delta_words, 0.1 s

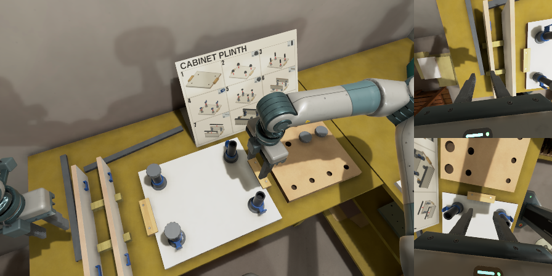R 145 693 344, 0 100 0, 39 0 -92, 60. L -393 649 150, 0 100 0, 93 0 38, 44. Base. Camera 817, -1 84 54, 100 1 0

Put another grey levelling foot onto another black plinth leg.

R right 46 down 6 away 36 ccw 13 tipright 1 L right 0 B500500500
